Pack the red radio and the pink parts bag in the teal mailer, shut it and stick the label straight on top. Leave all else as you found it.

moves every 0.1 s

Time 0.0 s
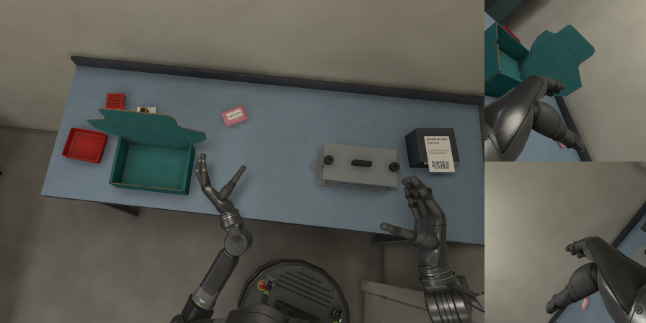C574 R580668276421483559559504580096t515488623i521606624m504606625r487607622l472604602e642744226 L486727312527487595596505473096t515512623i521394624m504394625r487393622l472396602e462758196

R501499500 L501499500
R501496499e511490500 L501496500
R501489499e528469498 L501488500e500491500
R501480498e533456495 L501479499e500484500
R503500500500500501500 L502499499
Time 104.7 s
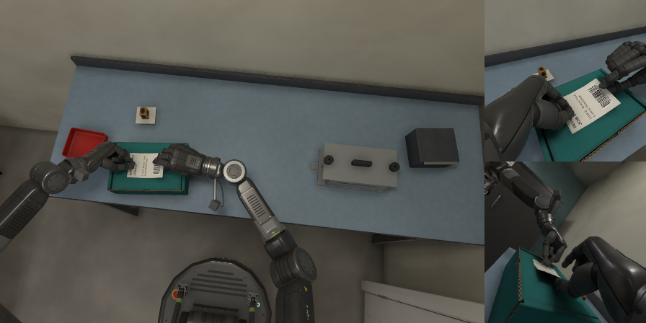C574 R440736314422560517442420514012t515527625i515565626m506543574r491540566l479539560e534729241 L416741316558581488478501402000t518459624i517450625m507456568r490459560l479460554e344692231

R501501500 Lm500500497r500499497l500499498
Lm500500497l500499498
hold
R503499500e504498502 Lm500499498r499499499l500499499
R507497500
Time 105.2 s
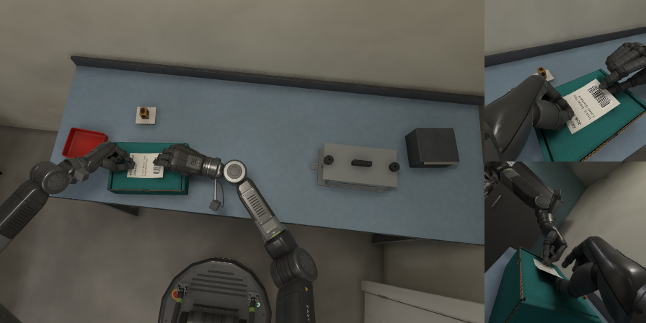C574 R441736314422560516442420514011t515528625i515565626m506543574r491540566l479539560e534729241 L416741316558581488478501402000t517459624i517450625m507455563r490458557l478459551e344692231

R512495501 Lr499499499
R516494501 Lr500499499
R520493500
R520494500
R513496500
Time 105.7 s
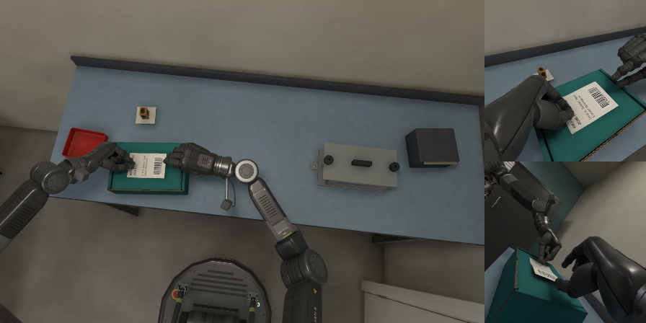C574 R449733314422560517442420514011t515528625i515565626m506543574r491540566l479539560e541729240 L416741316558581488478501402000t517459624i517450625m507455563r490457556l478458551e344692231

hold
hold
R509486493i500501500 L501500498
R518473484t500494500i500506500 L503494498t500480492i504519491m500501501r500500501l500500501
R525467471t500488500i500512500e543494488 L511490499t499492497i501507497m500501505r500501502l501501504e501494504
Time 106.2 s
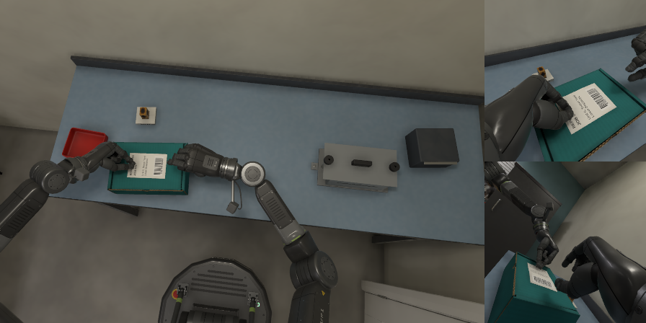C574 R454727310422560517442420514016t515525625i515569626m506544574r491540566l479539560e547728239 L416740316557581487478500402000t516458624i517449625m507455563r490457557l478458552e344691231

R525468458t500484500i500516500e548494482 L520489499t499504500i499493501m500503508r500502505l501502507
R525469450t500487500i500513500e549493478 L524495498t499506500i499491500m500501508r500502508l501502507
R524470448t500492500e546490476 L523502498i499494500m500500506
R523470448e544486475 L515508499r500500504l500500502
R521473452e539484476 L507512499m500500502r500500502l500500501
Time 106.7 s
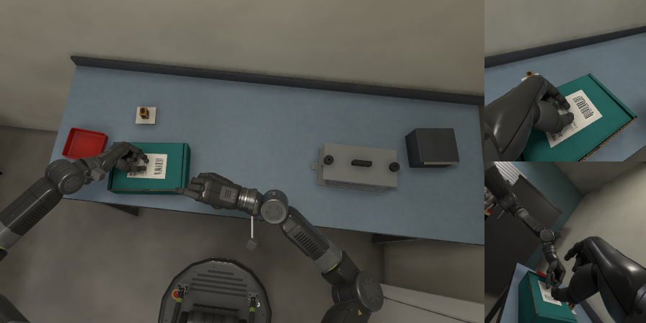C574 R467711285422560517442420515038t515510625i515584626m506544574r491540566l479539560e572723227 L426740315557581487478500402000t515464624i516442625m507457573r490460565l479460559e346691235

R513483468e524490485 L502509499
Re508497494 L501505498t499503500i499497500
R500499499 L502500498i499496500
L504494499t499504501
L511490499i499496501
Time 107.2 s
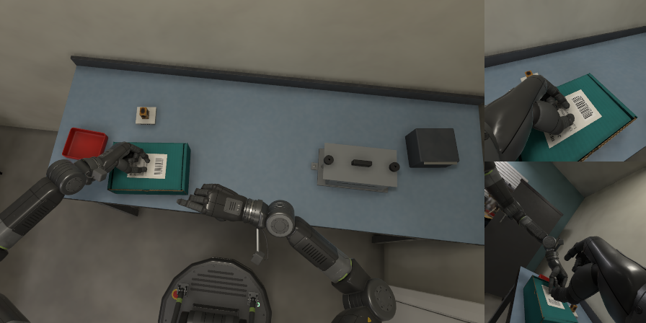C574 R468709280422560517442420514039t515510625i515584626m506544574r491540566l479539560e578720223 L427739316557581487478500402004t515467624i516440625m507457574r490460566l479461560e346692236

L519489499t500501500i500499500
L523496498t500499500
L521503499i500501500
L513509499
L505512499
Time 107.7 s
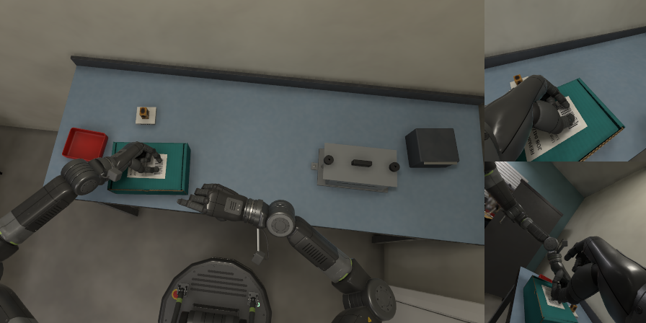C574 R469709280422560517442420514039t515510625i515584626m506544574r491540566l479539560e578720223 L436740315557581487478500402004t515467625i515439626m507457574r490460566l479461560e350693240

L501508499
Lt499502500i499496500
L501499498t499509500i499489500
L500491497t499505500i499494500
L498478491t499510499i499489500
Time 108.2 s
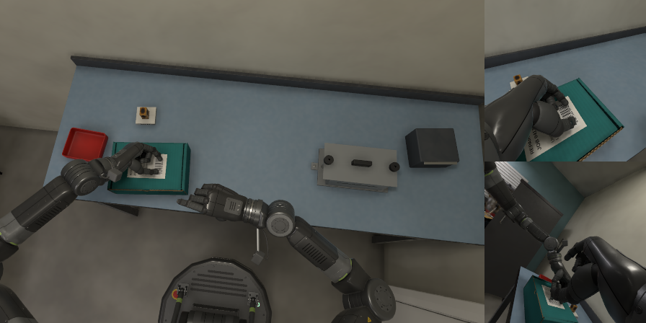C574 R469709280422560516442420514039t515510625i515584626m506544574r491540566l479539560e578720223 L436738315557581487478500402013t515473625i515433625m507457574r490460566l479461560e350693240

L494467483t500509500i500491500
L484464471t500513500i500487500
L475468461t500514500i500487500
L470470457t500510500
L469471456
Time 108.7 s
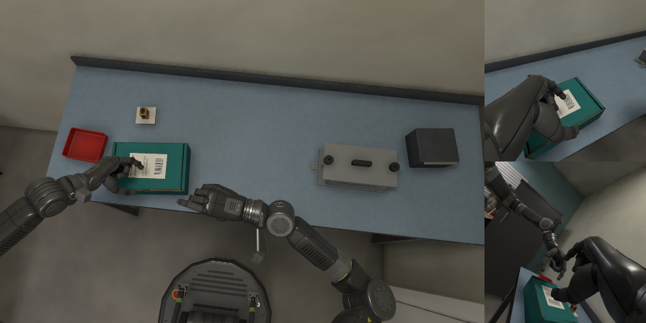C574 R468709280422560516442420514039t515510625i515584626m506544574r491540566l479539560e578720223 L426724300557581488479501402037t515489624i515417625m507457574r490460566l479461560e339684225

L468472457
L471474460
L483483474
L494493489
hold
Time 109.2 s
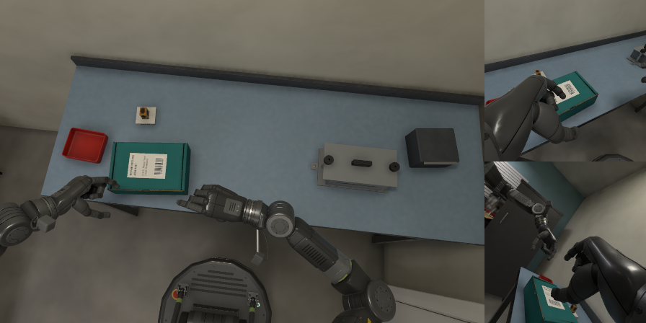C574 R468708279422560517442420514039t515510625i515584626m506544574r491540566l479539560e578720223 L415714284557581488478501402040t515491624i515416625m507457574r490460566l479461560e333675205

hold
L501499501
hold
hold
R502499498 L502498500
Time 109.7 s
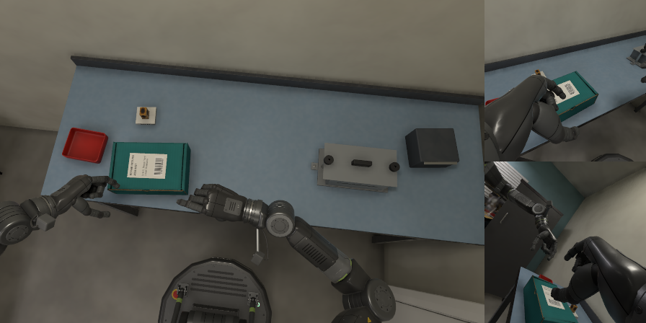C574 R468708280422560517442420514039t515510625i515584626m506544574r491540566l479539560e578720223 L415714285557581487478500402040t515491624i515416625m507457574r490460566l479461560e333675205

hold
hold
R502499500
hold
hold
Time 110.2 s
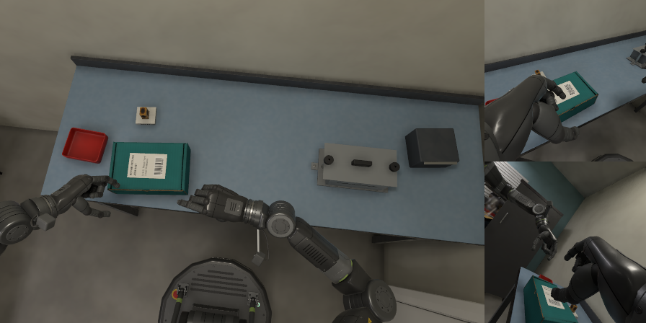C574 R469708279422560517442420514039t515510625i515584626m506544574r491540566l479539560e578720223 L415713285557581487478500402040t515491624i515416625m507457574r490460566l479461560e333675205

hold
hold
hold
hold
hold
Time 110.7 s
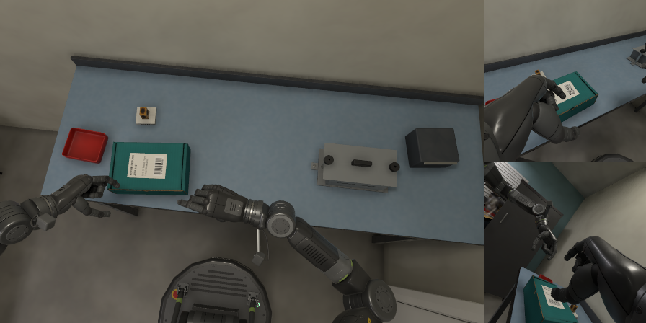C574 R469708279422560517442420514039t515510625i515584626m506544574r491540566l479539560e578720223 L415713285557581487478500402040t515491624i515416625m507457574r490460566l479461560e333675205

done
